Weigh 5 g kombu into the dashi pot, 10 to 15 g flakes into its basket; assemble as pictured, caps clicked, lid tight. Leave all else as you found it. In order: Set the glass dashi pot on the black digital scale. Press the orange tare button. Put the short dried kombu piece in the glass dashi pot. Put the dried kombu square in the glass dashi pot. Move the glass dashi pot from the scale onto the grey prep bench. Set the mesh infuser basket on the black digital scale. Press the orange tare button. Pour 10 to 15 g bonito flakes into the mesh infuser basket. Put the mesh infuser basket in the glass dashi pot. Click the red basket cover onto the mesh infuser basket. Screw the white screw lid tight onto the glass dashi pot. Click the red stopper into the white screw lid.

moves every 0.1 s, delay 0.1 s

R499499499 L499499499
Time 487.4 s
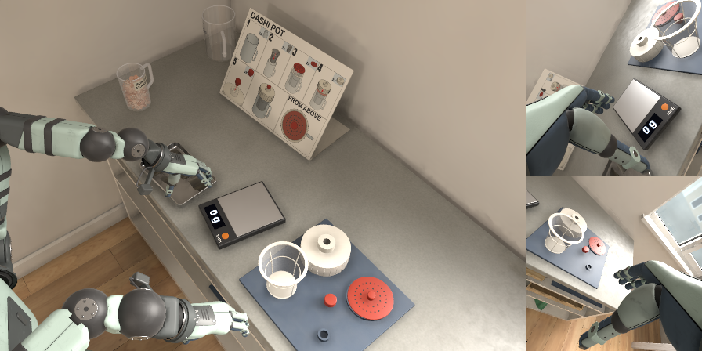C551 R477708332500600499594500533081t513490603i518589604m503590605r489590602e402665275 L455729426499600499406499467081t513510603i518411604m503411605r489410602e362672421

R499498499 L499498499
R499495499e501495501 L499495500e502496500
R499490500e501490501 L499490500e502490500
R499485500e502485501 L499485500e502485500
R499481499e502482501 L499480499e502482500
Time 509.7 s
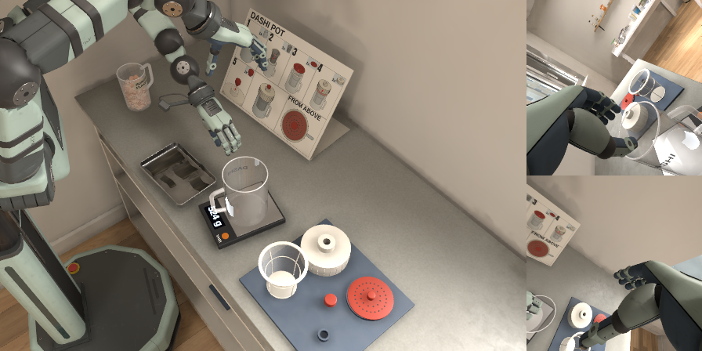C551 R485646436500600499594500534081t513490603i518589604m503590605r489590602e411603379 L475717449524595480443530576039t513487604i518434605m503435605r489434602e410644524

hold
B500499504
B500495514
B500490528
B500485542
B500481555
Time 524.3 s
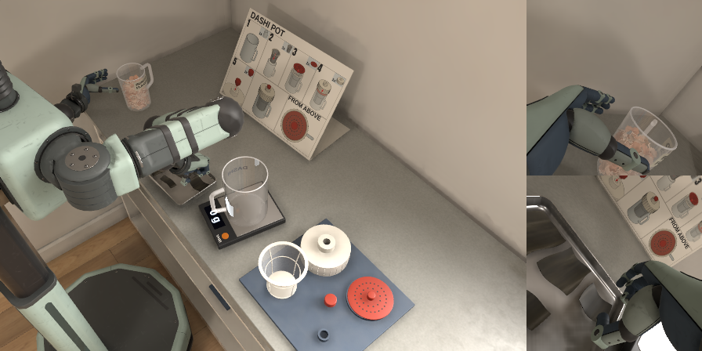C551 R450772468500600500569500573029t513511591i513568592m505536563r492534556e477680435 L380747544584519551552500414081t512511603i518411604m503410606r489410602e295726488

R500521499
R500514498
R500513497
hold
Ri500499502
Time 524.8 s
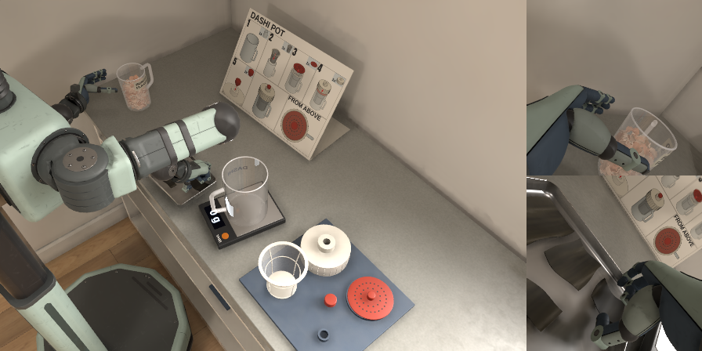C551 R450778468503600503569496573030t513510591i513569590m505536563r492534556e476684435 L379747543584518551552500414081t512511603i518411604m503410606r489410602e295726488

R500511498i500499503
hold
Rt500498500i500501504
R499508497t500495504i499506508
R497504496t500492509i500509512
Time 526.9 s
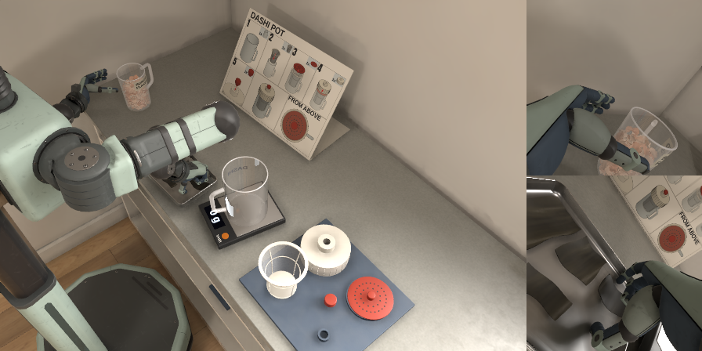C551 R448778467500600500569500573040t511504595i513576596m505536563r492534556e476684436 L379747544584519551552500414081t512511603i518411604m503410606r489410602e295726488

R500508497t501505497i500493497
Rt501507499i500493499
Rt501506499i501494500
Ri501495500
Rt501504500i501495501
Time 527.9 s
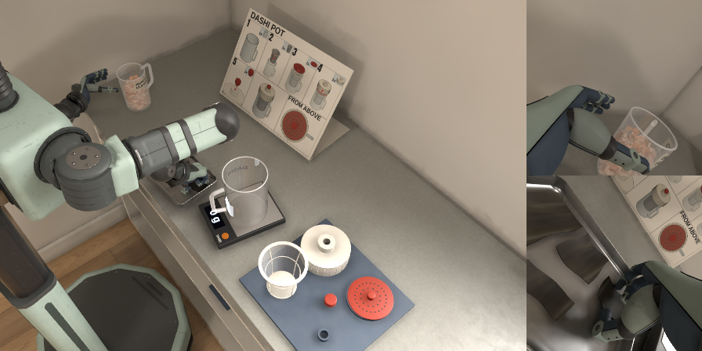C551 R449780467500600501569499573020t513516590i514561591m505536563r492534556e475685436 L380747544584519551552500414081t512511603i518411604m503410606r489410602e295726488

Rt500498501i500499501
Rt500501500i500497500m500500498r500500498
Rm500500497
Rt500503500i500496500r500500497
Rm500500497
Rm500500497r500500498
hold
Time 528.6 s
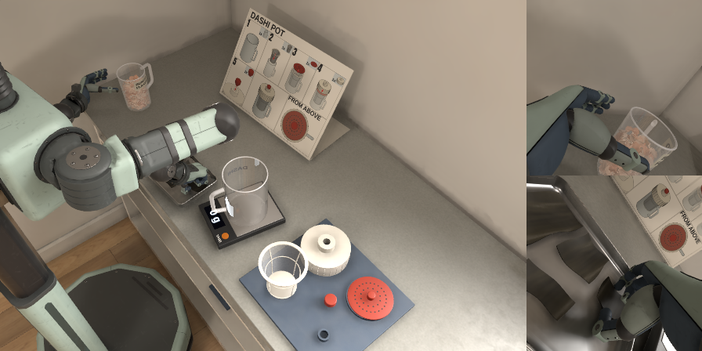C551 R448780467500600501569499573019t513517590i514561590m505537559r492534553e475685436 L380747544584519551552500414081t512511603i518411604m503410606r489410602e295726488

Rm500500497r500500498
hold
hold
R500500498m500501498r500500498
R500495498
R499490498t500503499i501494499r500501498e502497499
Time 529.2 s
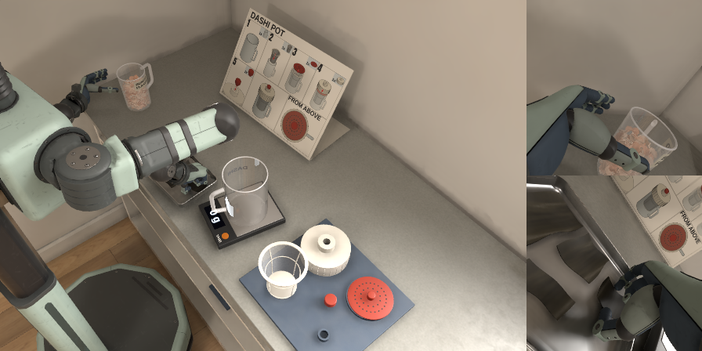C551 R448780467500600500569500573019t513517590i514560591m505537555r492534550e475685436 L380747544584519551552500414081t512511603i518411604m503410606r489410602e295726488

R499485498
R499482498r500501499e498487505
R499480499e493479510
R500486500e494482508
Re498492503
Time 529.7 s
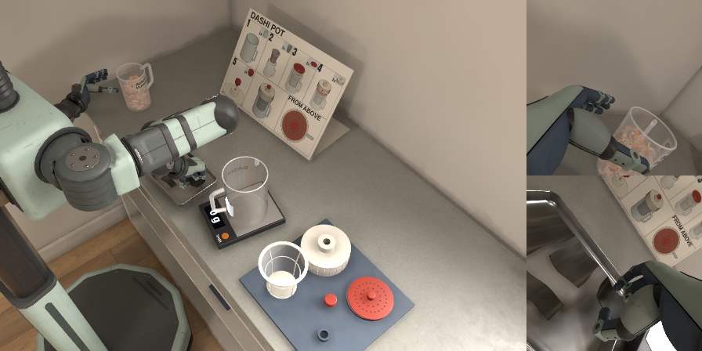C551 R448772466500600500569500573019t514517591i514560592m505538554r492535548e475679438 L380747544584519551552500414081t512511603i518411604m503410606r489410602e295726488

R500499499
hold
hold
R498493502500498500500e499491502
R497483506500495500500e498477503
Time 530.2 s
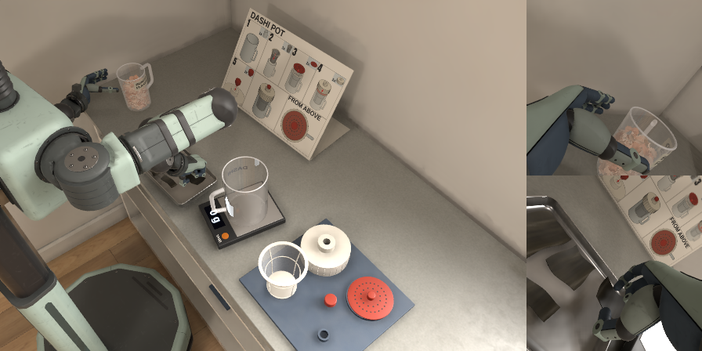C551 R448771467500600500569500573019t514517591i514560592m505538554r492536548e474677439 L380747544584519551552500414081t512511603i518411604m503410606r489410602e295726488

R498468511500490500500e504462495
R499455514500486500500e512455481
R504446513500484500500e521455463
R510443509500483501500e525457447
R519444501500482501500e528465430
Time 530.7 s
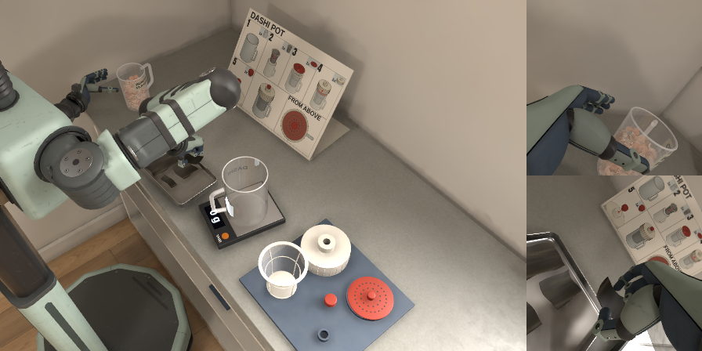C551 R448752473501600500554500584019t514517591i514560592m505538554r492536548e478658432 L380747544584519551552500414081t512511603i518411604m503410606r489410602e295726488

R527447493500482501500e526478418
R535454484501482501500
R540462476501481500500
R542472468500481500500t500503500i500497500
R543481462500482500500t500499501i499501502m500499505r500499504
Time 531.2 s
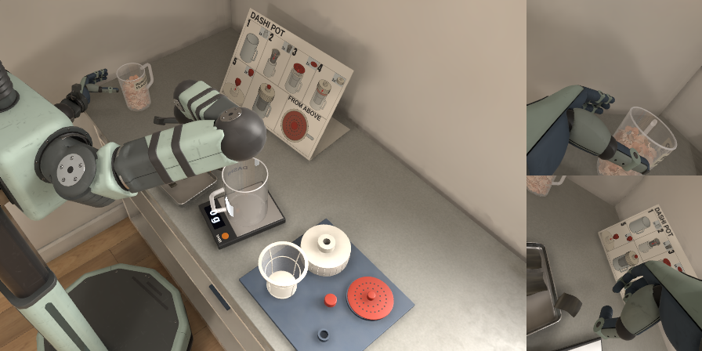C551 R464727468500600500524500597014t514520590i515555590m505538554r492536548e489649389 L380747544584519551552500414081t512511603i518411604m503410606r489410602e295725488

R542491457500482500500t501502501i500498502m500499509r500498508
R530498464500486500500t501504501i500496501
R513501482499493500500i501495500m500500504
Rt501505500i501495500
R499500501t500504500i501495500
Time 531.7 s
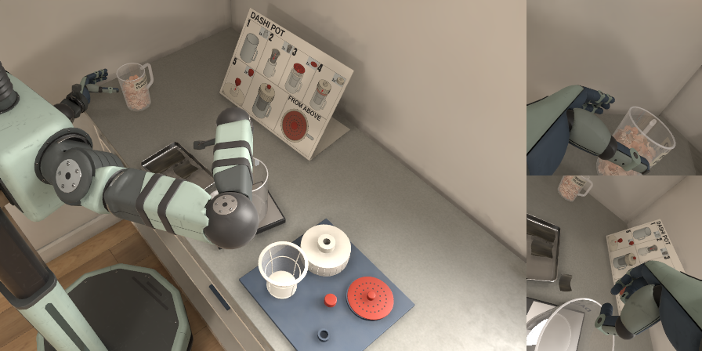C551 R481722451500600501498499600008t514524591i515551592m505536562r492533555e485661359 L380747543584519551552500414081t512511603i518411604m503410606r489410602e295725488

Ri500495500
Rt500503500i500495500
Ri500495499
Ri500501500
R503500503500504500500t500497500i499509500
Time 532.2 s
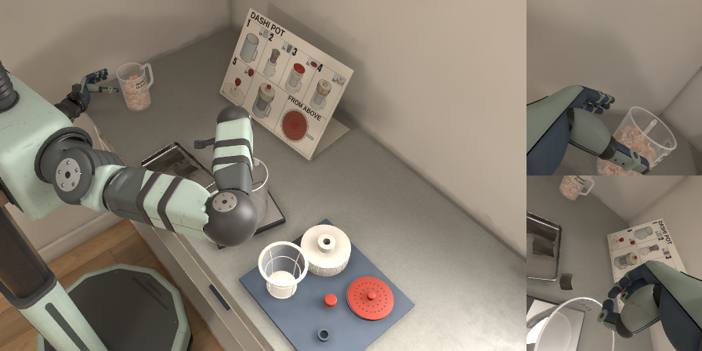C551 R481722451500600500498500600000t515528591i516544592m505536562r492534556e485661359 L380747544584519551552500414081t512511603i518411604m503410606r489410602e295726488

R509500507500511500500t499494500i498513500
R514498512500519500500t499491500i498513500
R518495518500525500500t499489501i499512500
R516492524500528500500t499488501i499511500
R511491528500529499500t499488501i499511500
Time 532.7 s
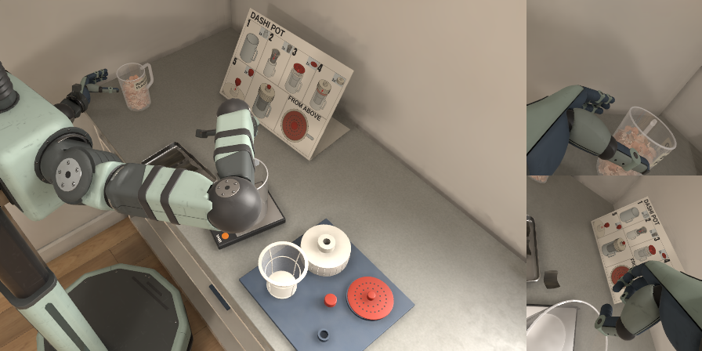C551 R487721456500600500523500597015t514520591i514559592m505536562r492534556e487657365 L380747544584519551552500414081t512511603i518411604m503410606r489410602e295726488

R503494529500530499500t499489503i499511504
R496499529500530499500t499489508i499509508
R491507525500530500500t500491508i500509509e493482565
R487515520500530500500
R485521514501530500500
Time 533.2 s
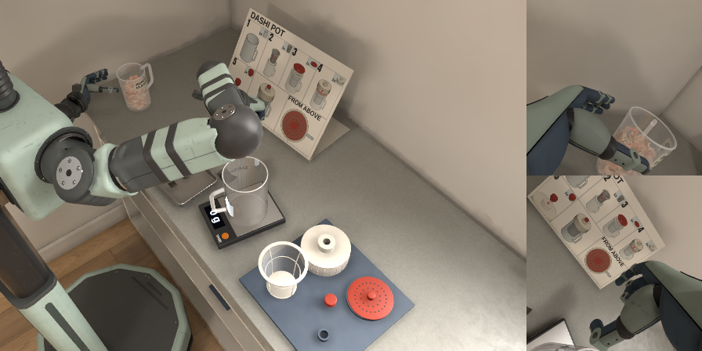C551 R489720471500600499570501572041t512503599i512576600m505536562r492534556e487643394 L380747544584519551552500414081t512511603i518411604m503410606r489410602e295726488

R484524510501530499500t500499501e477496567
R485527506500530500500e469495565
R486528504500530500500e462496561
R487529502501530500500e460501555
R488529500501530499500e461508549
